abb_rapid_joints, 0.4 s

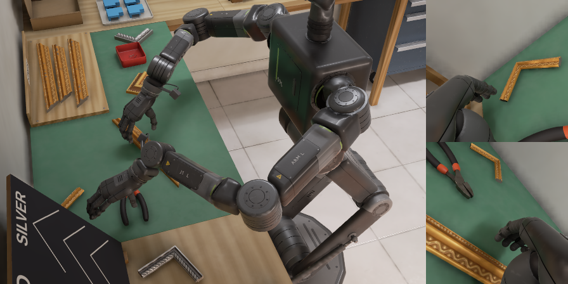R joints 57 54 -66 113 48 -62 38, 478 -195 47, 0 0 -100, 94 35 0, 76, tips 15 1 124, 21 92 125, 4 92 125, -13 92 122, -27 92 108. L joints 72 28 -81 86 29 -65 68, 619 95 62, 19 0 -98, -98 1 -19, 96, tips 15 12 123, 20 -104 125, 4 -106 125, -12 -107 122, -28 -104 102. Torso joints 317. Base. Camera 619 994 1109, -22 -69 -69, -95 31 0
T_ROB_R: MoveAbsJ [56.9,54.2,-66.4,112.8,48.1,-62.4,38.4], vmax, fine, tool0;
T_ROB_R: g_MoveTo 76.1;
T_ROB_R: Set_thumb [14.7,1.3,124.0];
T_ROB_R: Set_index [21.4,92.4,125.2];
T_ROB_R: Set_middle [3.8,92.3,125.0];
T_ROB_R: Set_ring [-12.8,92.5,121.9];
T_ROB_R: Set_little [-27.0,91.6,108.3];
T_ROB_L: MoveAbsJ [71.6,27.6,-81.0,86.4,29.0,-65.2,67.9], vmax, fine, tool0;
T_ROB_L: g_MoveTo 96.0;
T_ROB_L: Set_thumb [15.2,12.2,122.9];
T_ROB_L: Set_index [20.5,-104.0,124.8];
T_ROB_L: Set_middle [3.9,-106.1,125.4];
T_ROB_L: Set_ring [-12.4,-106.5,121.9];
T_ROB_L: Set_little [-27.8,-103.9,102.5];
Set_torso [317.4];
Set_base [0.0,0.0,0.0];

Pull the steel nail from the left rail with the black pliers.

T_ROB_R: MoveAbsJ [55.3,53.6,-66.9,111.7,46.1,-60.9,38.7], vmax, fine, tool0;
T_ROB_R: g_MoveTo 69.7;
T_ROB_R: Set_thumb [14.7,6.3,124.0];
T_ROB_R: Set_index [21.4,88.4,125.1];
T_ROB_R: Set_middle [3.8,89.4,125.0];
T_ROB_R: Set_ring [-12.8,90.6,121.8];
T_ROB_R: Set_little [-27.0,87.6,109.3];
T_ROB_L: Set_thumb [15.3,12.4,122.8];
T_ROB_L: Set_index [20.6,-106.0,124.5];
T_ROB_L: Set_middle [3.9,-105.5,125.2];
T_ROB_L: Set_ring [-12.4,-106.7,121.8];
T_ROB_L: Set_little [-28.0,-105.0,102.2];
Set_base [0.0,0.1,0.0];
